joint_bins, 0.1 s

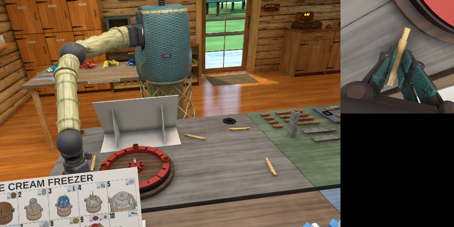R joints 92 30 48 50 -59 -60 51, 960 -409 35, 0 0 -100, 65 76 1, 15. Torso joints 746. Base. Camera 1705 -115 696, -90 7 -43, 10 99 -5

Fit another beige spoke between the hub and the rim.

134 128 127 134 127 126 137 21 127 128 128 128
